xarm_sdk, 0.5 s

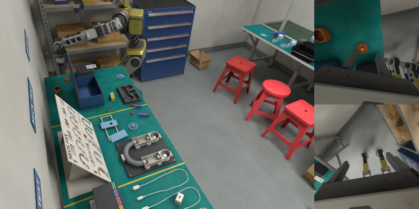R 403 28 263, 0 0 -100, 0 -100 0, 110. L 381 557 74, 0 0 -100, 4 -100 0, 54. Base. Camera -253 1913 983, -3 -76 -65, -100 -3 8
right.set_servo_cartesian([402.8, 27.7, 262.8, -180.0, 0.0, -0.1])
right.set_gripper_position(850)
left.set_servo_cartesian([381.0, 557.3, 73.8, -180.0, 0.0, 2.1])
left.set_gripper_position(414)
base.move(0.0, 0.0, 0.0)

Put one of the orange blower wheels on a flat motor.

right.set_servo_cartesian([402.7, 27.7, 262.8, -180.0, 0.0, -0.1])
left.set_servo_cartesian([373.9, 572.2, 54.6, -179.8, -0.1, 2.0])
base.move(-0.2, 0.0, 0.0)
